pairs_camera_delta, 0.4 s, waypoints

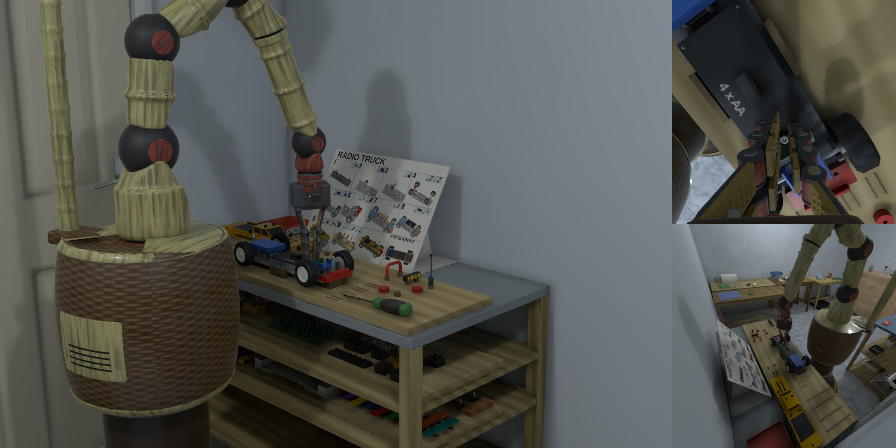R -60 73 2234, 2 97 25, 97 -7 22, 7. Camera 697, -1 -97 -25

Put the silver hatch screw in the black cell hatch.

position x=-1 y=+1 z=+0 rotation rx=-0.1 ry=+0.0 rz=+0.1 grip=+15
